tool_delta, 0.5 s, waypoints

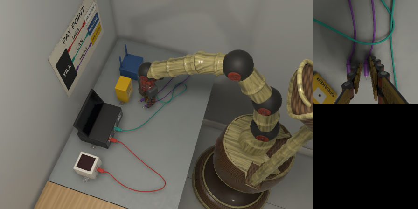R -53 1382 749, -1 100 0, 64 0 -77, 19. Camera 1408, -1 88 47, 100 1 0

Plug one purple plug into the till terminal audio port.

R500501506500500500481
